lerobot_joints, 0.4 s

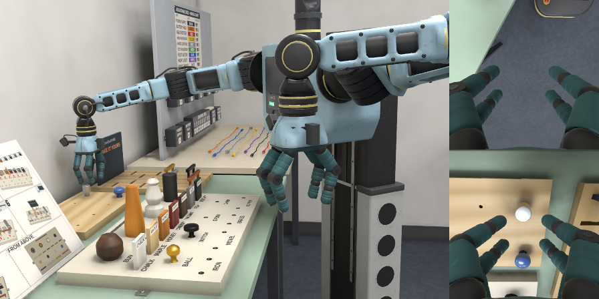R joints 77 60 -86 59 -91 80 -57, 526 -497 883, 0 0 -100, -56 -83 0, 43, tips 18 -29 131, 19 29 131, -19 29 131, -19 -29 131. L joints 49 109 -44 137 -77 85 -147, 303 360 1013, 0 0 -100, -100 0 0, 60, tips 18 38 131, 19 -38 131, -19 -38 131, -19 38 131. Torso joints 704. Base. Camera 688 984 1238, -38 -91 -19, -92 39 -4
{"right_j1.pos": 77.0, "right_j2.pos": 60.3, "right_j3.pos": -86.3, "right_j4.pos": 58.6, "right_j5.pos": -91.4, "right_j6.pos": 80.1, "right_j7.pos": -57.5, "right_grip.pos": 38, "right_thumb_x.pos": 18.2, "right_thumb_y.pos": -29.3, "right_thumb_z.pos": 130.8, "right_index_x.pos": 18.6, "right_index_y.pos": 29.5, "right_index_z.pos": 131.3, "right_middle_x.pos": -18.6, "right_middle_y.pos": 29.2, "right_middle_z.pos": 131.1, "right_ring_x.pos": -18.6, "right_ring_y.pos": -29.3, "right_ring_z.pos": 131.0, "left_j1.pos": 48.8, "left_j2.pos": 108.8, "left_j3.pos": -44.2, "left_j4.pos": 137.0, "left_j5.pos": -77.0, "left_j6.pos": 85.2, "left_j7.pos": -147.1, "left_grip.pos": 54, "left_thumb_x.pos": 18.4, "left_thumb_y.pos": 38.1, "left_thumb_z.pos": 131.1, "left_index_x.pos": 18.6, "left_index_y.pos": -38.2, "left_index_z.pos": 130.8, "left_middle_x.pos": -18.6, "left_middle_y.pos": -38.2, "left_middle_z.pos": 130.9, "left_ring_x.pos": -18.6, "left_ring_y.pos": 38.0, "left_ring_z.pos": 130.7, "t1.pos": 704.0, "forward.pos": 0.0, "left.pos": 0.0, "turn_left.pos": 0.0}

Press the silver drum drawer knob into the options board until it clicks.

{"right_j1.pos": 77.0, "right_j2.pos": 60.3, "right_j3.pos": -86.4, "right_j4.pos": 59.0, "right_j5.pos": -91.5, "right_j6.pos": 80.1, "right_j7.pos": -57.0, "right_grip.pos": 39, "right_thumb_x.pos": 18.2, "right_thumb_y.pos": -29.4, "right_thumb_z.pos": 131.2, "right_index_x.pos": 18.6, "right_index_y.pos": 29.6, "right_index_z.pos": 131.3, "right_middle_x.pos": -18.6, "right_middle_y.pos": 29.4, "right_middle_z.pos": 131.1, "right_ring_x.pos": -18.6, "right_ring_y.pos": -29.5, "right_ring_z.pos": 131.0, "left_j1.pos": 48.8, "left_j2.pos": 108.8, "left_j3.pos": -44.2, "left_j4.pos": 137.0, "left_j5.pos": -77.0, "left_j6.pos": 85.2, "left_j7.pos": -147.1, "left_grip.pos": 54, "left_thumb_x.pos": 18.3, "left_thumb_y.pos": 38.1, "left_thumb_z.pos": 131.0, "left_index_x.pos": 18.6, "left_index_y.pos": -38.8, "left_index_z.pos": 130.8, "left_middle_x.pos": -18.6, "left_middle_y.pos": -38.4, "left_middle_z.pos": 130.9, "left_ring_x.pos": -18.6, "left_ring_y.pos": 38.2, "left_ring_z.pos": 130.7, "t1.pos": 704.0, "forward.pos": 0.0, "left.pos": 0.0, "turn_left.pos": 0.0}
